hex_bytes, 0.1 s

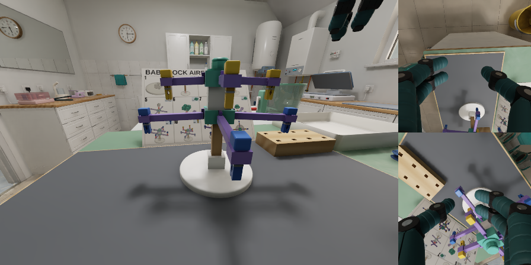R 213 -83 237, -2 100 1, -55 0 -84, 27, tips 0 -22 145, 12 22 147, -12 22 146. L -420 -102 174, 0 100 0, -6 0 100, 46, tips 0 32 145, 12 -31 147, -12 -31 146. Base. Head -9 20. Camera 210, 0 34 94, 100 0 0

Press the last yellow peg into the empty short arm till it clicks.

8C372C7C680C8096B3C8E800800800800800800800800800800800800800800800A31800800800800800800800800800800800800800800
